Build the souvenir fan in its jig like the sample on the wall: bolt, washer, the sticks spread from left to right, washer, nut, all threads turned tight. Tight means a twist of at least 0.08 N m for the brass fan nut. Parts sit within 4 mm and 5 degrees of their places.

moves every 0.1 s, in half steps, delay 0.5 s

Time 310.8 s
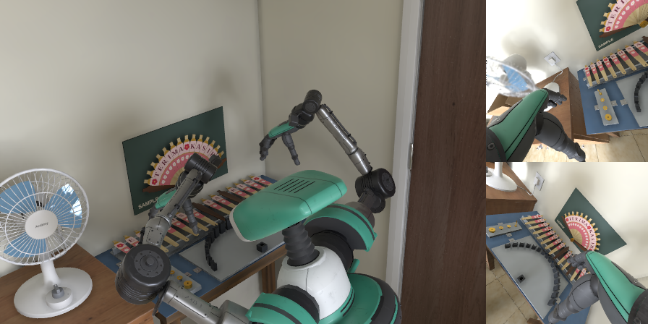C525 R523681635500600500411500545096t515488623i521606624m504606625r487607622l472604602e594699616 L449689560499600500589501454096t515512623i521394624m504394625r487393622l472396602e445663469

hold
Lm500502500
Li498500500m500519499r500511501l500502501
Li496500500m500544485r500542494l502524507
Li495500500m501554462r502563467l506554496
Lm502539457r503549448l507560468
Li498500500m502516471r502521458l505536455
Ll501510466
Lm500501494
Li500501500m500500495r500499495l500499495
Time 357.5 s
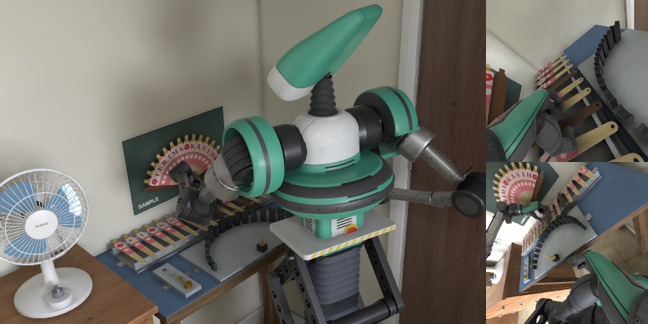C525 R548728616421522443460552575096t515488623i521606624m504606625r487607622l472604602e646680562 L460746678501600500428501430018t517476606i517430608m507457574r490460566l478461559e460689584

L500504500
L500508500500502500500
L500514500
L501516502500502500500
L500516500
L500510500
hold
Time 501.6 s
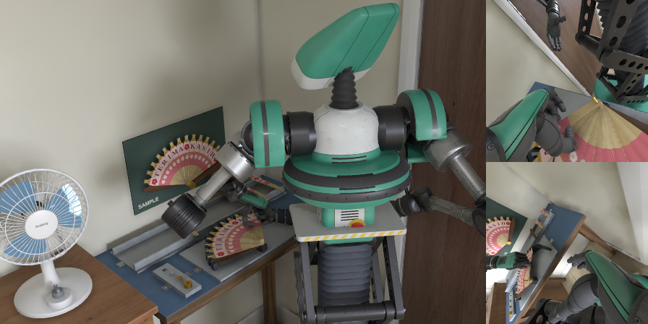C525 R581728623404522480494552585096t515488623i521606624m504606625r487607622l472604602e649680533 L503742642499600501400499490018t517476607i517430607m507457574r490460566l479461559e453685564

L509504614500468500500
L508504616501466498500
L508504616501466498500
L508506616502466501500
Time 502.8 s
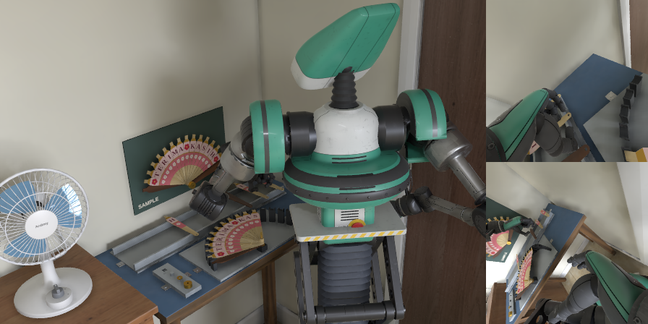C525 R581728623404522480494552585096t515488623i521606624m504606625r487607622l472604602e649680533 L507736699500600499421499438018t517476607i517430607m507457574r490460566l479461559e471695607

L485512515
L493504508
L496502503
hold
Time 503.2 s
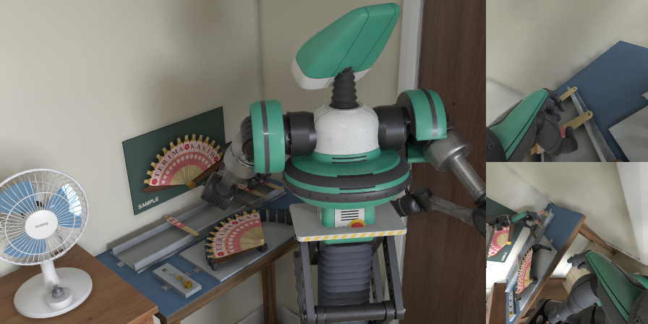C525 R581728623404522480494552585096t515488623i521606624m504606625r487607622l472604602e649680533 L504744712501600500427500432018t517476607i517430607m507457574r490460566l479461559e476694616

hold
hold
hold
L497504501
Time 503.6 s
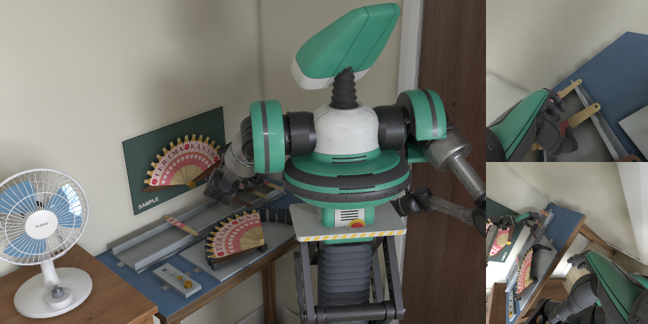C525 R581728623404522480494552585096t515488623i521606624m504606625r487607622l472604602e649680533 L501746715501600500427500432018t517476607i517430607m507457574r490460566l479461559e477693618

L496508503
L494514503
L495518502499498502500
L497516501
L500512500500500500500
hold
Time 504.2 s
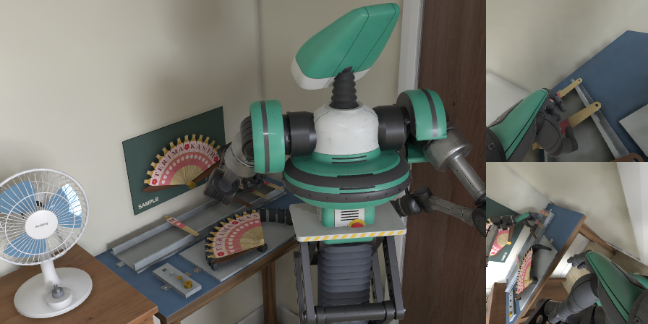C525 R581728623404522480494552585096t515488623i521606624m504606625r487607622l472604602e649680533 L500746715500600500427501432018t517476607i517430607m507457574r490460566l479461559e477693618

hold
L498502499
Lt501495500i501505501
hold
